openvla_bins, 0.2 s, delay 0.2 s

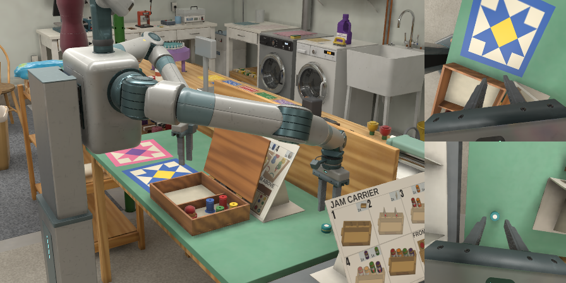R 395 238 1810, 0 94 34, -51 -29 81, 52. L -109 75 2157, 0 94 33, 48 -29 83, 48. Base. Camera 913, 0 -94 -34

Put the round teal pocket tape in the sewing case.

128 128 128 128 128 128 104 140 113 155 127 154 138 95 128 128 128
